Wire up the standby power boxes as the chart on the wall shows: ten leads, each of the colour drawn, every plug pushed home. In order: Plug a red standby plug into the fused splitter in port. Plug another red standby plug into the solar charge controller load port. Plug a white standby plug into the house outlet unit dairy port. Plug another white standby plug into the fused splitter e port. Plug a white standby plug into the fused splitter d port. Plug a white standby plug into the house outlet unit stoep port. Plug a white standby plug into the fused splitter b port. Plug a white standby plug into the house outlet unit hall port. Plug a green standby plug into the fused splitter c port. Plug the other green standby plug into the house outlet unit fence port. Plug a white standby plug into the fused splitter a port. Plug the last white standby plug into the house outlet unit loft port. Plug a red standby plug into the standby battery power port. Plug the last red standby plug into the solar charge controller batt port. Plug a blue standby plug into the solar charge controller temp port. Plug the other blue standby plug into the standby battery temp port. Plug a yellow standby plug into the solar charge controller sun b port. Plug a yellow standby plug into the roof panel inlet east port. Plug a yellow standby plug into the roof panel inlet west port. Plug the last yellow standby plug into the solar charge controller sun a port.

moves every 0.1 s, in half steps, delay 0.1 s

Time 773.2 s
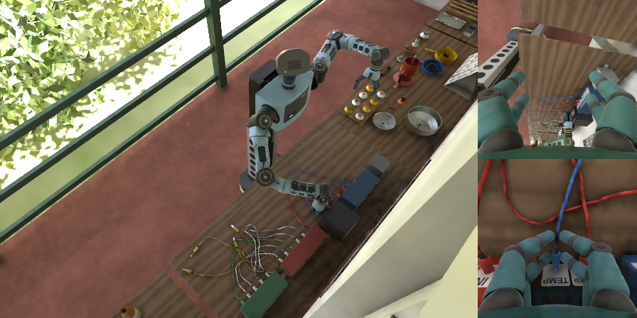C558 R587933438501600500570499571004t519489631i519510631m481511631r481484631e513866456 L663860592484596478583501444088t519552631i519448631m481448631r481552631e624828661

Rt500504500i500495500
Rt500505500i500495500
Rt500505500i500494500
Rt500507499i500493499
Rt500507497i500489495m500492497r500508498
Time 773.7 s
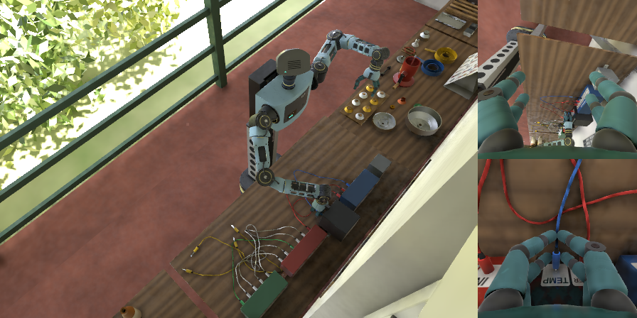C558 R587933438501600500570499571000t519492633i519507633m481512631r481484631e513866456 L663860592484596478583501444088t519552631i519448631m481448631r481552631e624828661

Rt500516491i500476486m500479490r500521491
Rt500524485i500465476m500469481r500532482
Rt500526484i500464473m500467479r500533480
Ri500464474
hold
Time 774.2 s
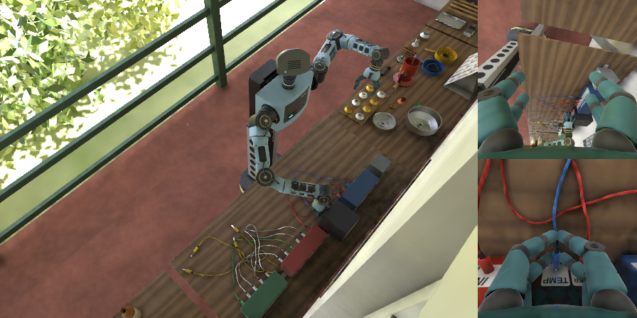C558 R587933438501600500570499571000t519493632i519506632m481509630r481487631e513866456 L663860592484596478583501444088t519552631i519448631m481448631r481552631e624828661

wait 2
R501500497
R506500494
R509498489
R513498487
R513498484
R515500483
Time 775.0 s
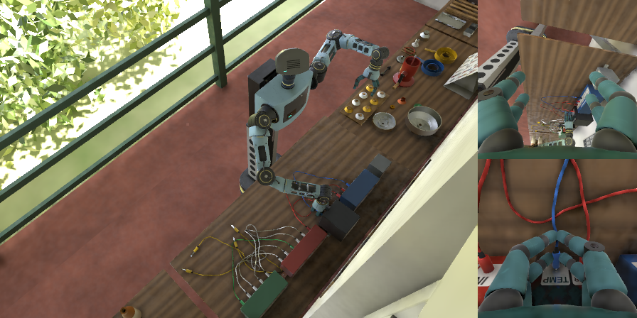C558 R587933437500600501570500571000t519493632i519506632m481509630r481487631e515866456 L662860592485596478583500444088t519552631i519448631m481448631r481552631e625828660

hold
hold
R513500487
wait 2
R514500486
R516500484
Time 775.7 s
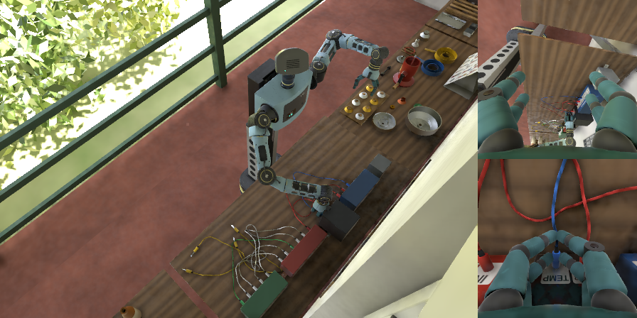C558 R588933437500600501570500571000t519493632i519506632m481509630r481487631e516866456 L662860592485596478583500444088t519552631i519448631m481448631r481552631e625828660

R517500482
hold
R514500486
hold
hold
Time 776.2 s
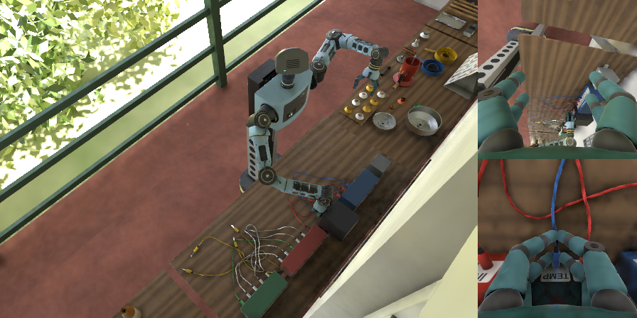C558 R589933436500600501570500571000t519493632i519506632m481509630r481487631e517866456 L662860592485596478583500444088t519552631i519448631m481448631r481552631e625828660

hold
R506502494t500519489i500470480m500474484r500527485 L498510472500496500500t500489500i500512500m500512500r500489500
R500502500t500495499i500498496m500499498r500503498 L491520448500490500500
R498500501t500471502i500533501m500531502r500472502 L483534417503470501500t500490500i500511500m500512500r500489500
R500498500t500458501i500544500m500543501r500462501 L476542396504448499500t500489500i500511500m500512500r500489500
R495488503t500463499i500544499m500540500r500462499 L470544390506422498500t500489500i500512500m500512500r500489500
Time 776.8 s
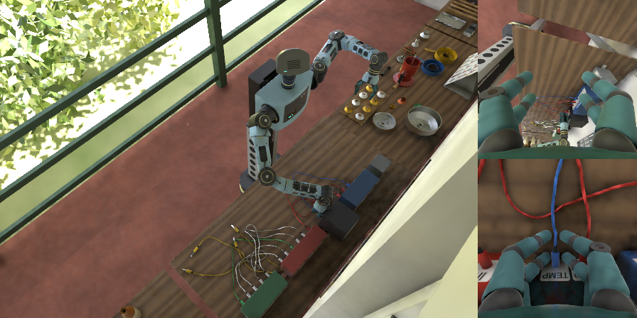C558 R589933436501600500570500571027t519476633i519520633m481522632r481475632e516866456 L661863584487597478588501452065t519540632i519460631m481460631r481541632e627828659

R491472511i500524497m500529498r500480498 L463540395505404497500t500489500i500512500m500512500r500489500
R480450528i500512497m500529496 L464536406505392497500t500487500i500512500m500512500r500488500
R464432543500498500500i500510497m500529495 L470534416504386499500t500494500i500511500m500507500r500488500
R435420551499488498500i500507499m500528495 L473532424503384501500t500494500i500506500m500505500r500494500
R406412546496476498500i500501500m500505499 L470532426504382502500t500498499i500502499m500502499r500498499
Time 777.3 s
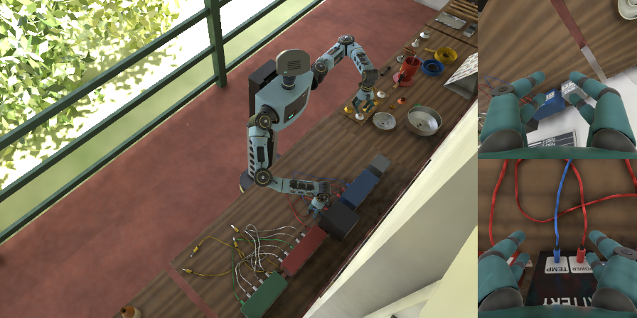C558 R585925440501600499570500571089t519448631i519553630m481557630r481448631e511864455 L655872563503598480598501519032t519524632i519477631m481476631r481525632e639829650

R385402534497454495500m500494502 L463530426504382502500t500493498i500507498m500508498r500493498
R378394519494432492500i500498501m500490503 L456530431505382504500t500498500i500501500m500502500r500497500e570528395
R377388510495416489500 L453530437505384504500
R379384507496408486500 L454530442503384505500
R381382505497406485500 L454530446502384506500t500501500i500499500
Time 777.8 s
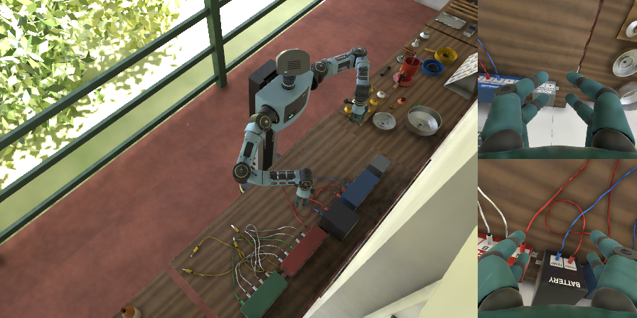C558 R563904444509600496538500593089t519448631i519553631m481553631r481447631e485851454 L648878549513599492553500585025t519520631i519479631m481479631r481521631e653835631

R381382505499404484500 L453532447500384507500
R382382504500404483500r500501500 L453532447500382507500
R382382504503404483500e408388600 L453532447498384508500
R383380502504410485500e424420599 L453532447497384507500
R386382502505420487500 L453532447494384506500
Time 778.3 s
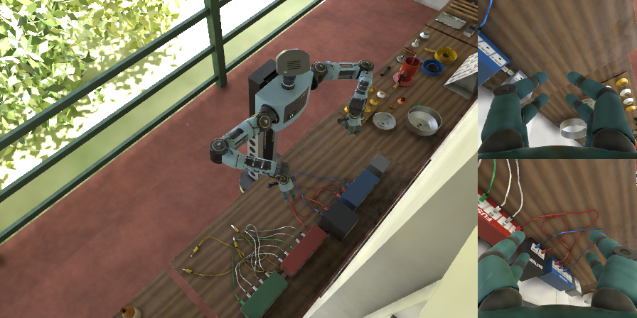C558 R539881445520598505472500596088t519448631i519552631m481552631r481448631e460824469 L638885538509600503474500597026t519521631i519479631m481479631r481521631e659841610

R399396503507442488500 L453532447494384506500
R414412505506462494500 L453532447492384506500
R436434505 L454532449492384506500e492526445
R456454506 L454532449491384504500e490526449
R473472503 L454532449489384502500e488526450
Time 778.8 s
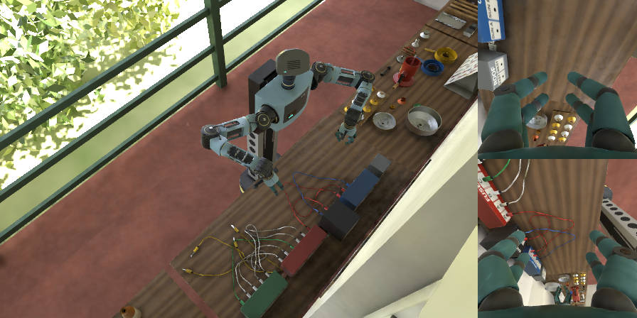C558 R522862445522596515443501582088t519448631i519552631m481552631r481448631e450816484 L629892527502600504412500547026t519521631i519479631m481479631r481521631e659847595

R486486504 L454532449488384501500
L453532447490382499500
L449534445490384499500
L441540434491384497500
L431548423491390497500
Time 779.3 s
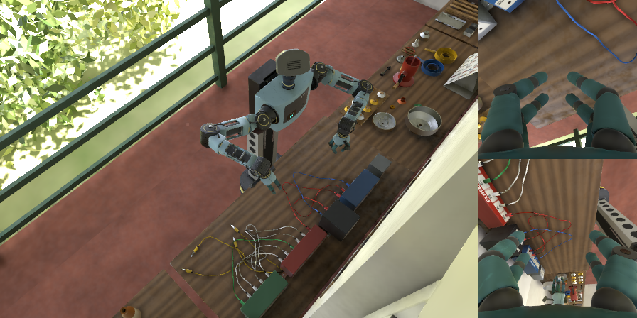C558 R519860445522596515442500582088t519448631i519552631m481552631r481448631e449816486 L619899516501600500405501468026t519521631i519479631m481479631r481521631e655853584

L429548423492414496500
L435544428493442497500e432562428
L448534444e437558446
L462524461497486499500
L478514478
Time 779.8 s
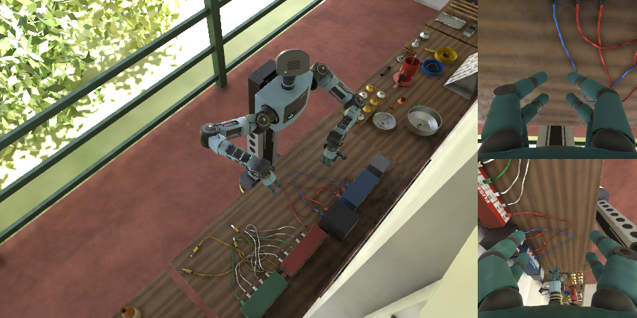C558 R519860445522596516442500582088t519448631i519552631m481552631r481448631e449815486 L606907501504600498432501427026t519521631i519479631m481479631r481521631e644863568

L492506491497498499500
hold
hold
hold
R499498503
hold
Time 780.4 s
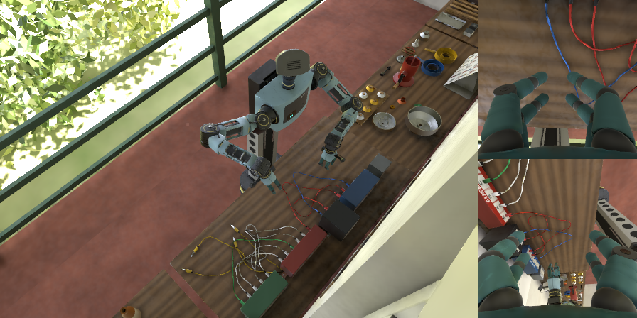C558 R519860445522596516442500582088t519448631i519552631m481552631r481448631e449815486 L604909498504600497433500426026t519521631i519479631m481479631r481521631e641866566

R501498504 L501500504
R502496506
L501498504
L501498504
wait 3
B499497500
